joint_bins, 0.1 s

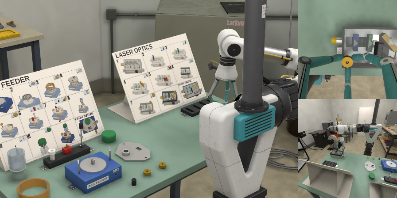R joints 73 80 -56 135 96 -102 169, 424 -358 87, -1 0 -100, -43 -90 0, 22, tips 0 -18 199, 14 9 199, -15 10 200. Torso joints 291. Base. Camera -759 923 946, 72 -55 -42, -61 -79 1

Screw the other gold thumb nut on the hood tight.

127 128 129 128 128 128 90 35 128 128 128 128 128 128 127 129 128 128 128 128 128
